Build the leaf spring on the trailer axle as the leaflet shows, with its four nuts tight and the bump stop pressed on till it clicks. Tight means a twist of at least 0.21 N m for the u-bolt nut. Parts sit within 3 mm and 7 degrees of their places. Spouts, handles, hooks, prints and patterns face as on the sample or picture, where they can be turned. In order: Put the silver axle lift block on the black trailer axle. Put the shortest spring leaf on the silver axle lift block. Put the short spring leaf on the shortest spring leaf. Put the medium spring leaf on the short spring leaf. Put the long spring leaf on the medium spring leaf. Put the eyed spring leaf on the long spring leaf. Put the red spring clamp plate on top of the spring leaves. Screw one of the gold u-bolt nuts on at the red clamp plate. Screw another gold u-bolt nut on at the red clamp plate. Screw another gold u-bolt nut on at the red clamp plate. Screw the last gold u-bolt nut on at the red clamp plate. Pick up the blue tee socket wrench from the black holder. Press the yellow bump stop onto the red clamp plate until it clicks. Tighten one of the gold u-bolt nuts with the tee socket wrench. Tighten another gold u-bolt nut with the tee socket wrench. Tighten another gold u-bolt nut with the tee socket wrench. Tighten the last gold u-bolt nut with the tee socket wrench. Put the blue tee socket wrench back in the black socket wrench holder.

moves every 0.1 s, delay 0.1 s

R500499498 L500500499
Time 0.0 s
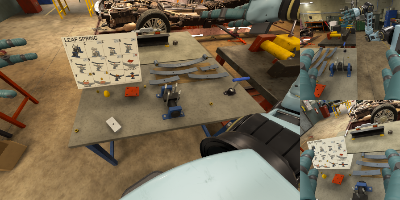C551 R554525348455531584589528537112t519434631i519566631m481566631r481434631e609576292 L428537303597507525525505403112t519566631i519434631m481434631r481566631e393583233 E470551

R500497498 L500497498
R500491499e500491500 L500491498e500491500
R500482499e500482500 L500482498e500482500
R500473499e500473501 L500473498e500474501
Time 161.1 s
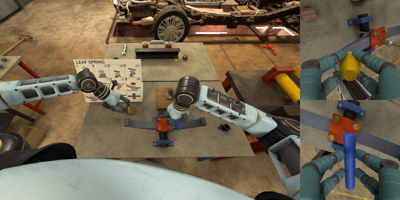C557 R531626302500600499597500525012t519486630i519514631m481514631r481486630e598585270 L470628318547588496586453480007t519511630i519488630m481489630r481512629e384558279 E512557

R500490499501518500500 Li502536474m502536474r502465475
R500490499501482500500t500524488m500460471r500538472 Li502536474m502536474r502465475
R500494499500454500500e507480509 Li502536474m502536474r502465475
R501498499500438500500e510472511 Li502536474m502536474r502465475
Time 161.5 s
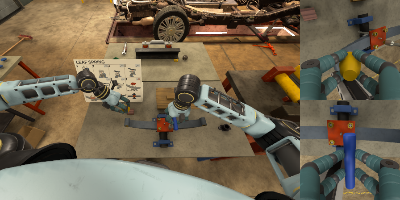C557 R531624302500600500599500511012t519486630i519514631m481514631r481486630e598587270 L471628318547588496586453480007t519511630i519488630m481489630r481512629e384558279 E512557

R502499498500432500500 Li502536474m502536474r502465475
R502499498500430500500 Li502536474m502536474r502465475
R501498498499429500500 Li502536474m502536474r502465475
R501498499499429500500 Li502536474m502536474r502465475
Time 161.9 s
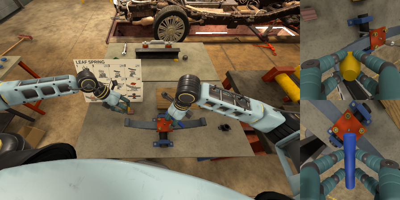C557 R531624302500600500562500578012t519486630i519514631m481514631r481486630e600579273 L470628318547588496586453480007t519511630i519488630m481489630r481512629e384558279 E512557

R501498499499429500500e503485505 Li502536474m502536474r502465475
R501499499500429500500 Li502536474m502536474r502465475
R501499498500429500500 Li502536474m502536474r502465475
R501499498500429500500 Li502536474m502536474r502465475
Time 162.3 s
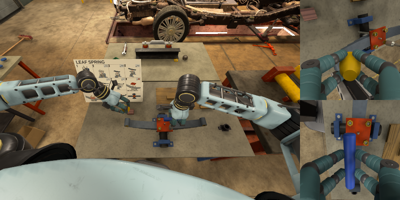C557 R531623302500600500484500599012t519486630i519514631m481514631r481486630e602574274 L470628318547588496586453480007t519511630i519488630m481489630r481512629e384558279 E512557

R500498499499429500500 Li502536474m502536474r502465475
R500499499499429500500 Li502536474m502536474r502465475
R500499499499429500500e501487504 Li502536474m502536474r502465475
R501499499500429500500 Li502536474m502536474r502465475
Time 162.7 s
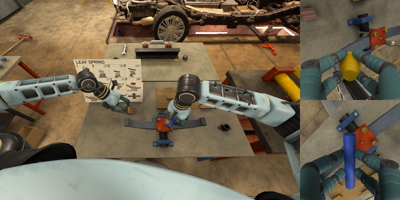C557 R531623302500600500417500555012t519486630i519514631m481514631r481486630e602571275 L470628318547588496586453480007t519511630i519488630m481489630r481512629e384558279 E512557

R501499498500429500500 Li502536474m502536474r502465475
R501499498500429500500 Li502536474m502536474r502465475
R501498498500429500500 Li502536474m502536474r502465475
R501498499500429499500 Li502536474m502536474r502465475
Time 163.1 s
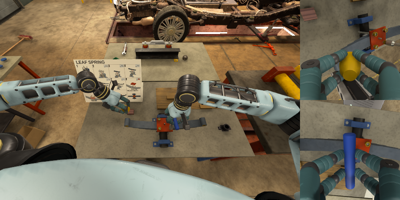C557 R531624302500600500403500476012t519486630i519514631m481514631r481486630e603568276 L470628318547588496586453480007t519511630i519488630m481489630r481512629e384558279 E512557

R500498499500429499500 Li502536474m502536474r502465475
R500499499500429500500 Li502536474m502536474r502465475
R500499498499429500500 Li502536474m502536474r502465475
R501499498500429500500 Li502536474m502536474r502465475
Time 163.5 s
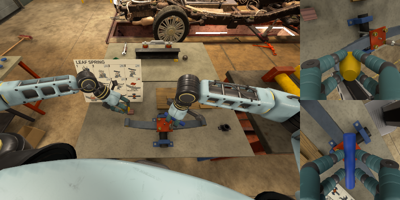C557 R531624302500600500452500412012t519486630i519514631m481514631r481486630e603565277 L470628318547588496586453480007t519511630i519488630m481489630r481512629e384558279 E512557

R501498498500429500500 Li502536474m502536474r502465475
R501499498500429500500 Li502536474m502536474r502465475
R501499499500433500500 Li502536474m502536474r502465475
R501499499500452500500 Li502536474m503536474r502465475
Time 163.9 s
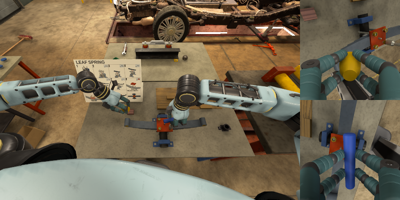C557 R531624302500600500532500405012t519486630i519514631m481514631r481486630e603563277 L470628318547588496586453480007t519511630i519488630m481489630r481512629e384558279 E512557

R500499499500474500500 Li502536474m503536474r503465475
Li502536474m503536474r503465475
Li503536474m503536474r503465475
Li503536474m503536474r503465475
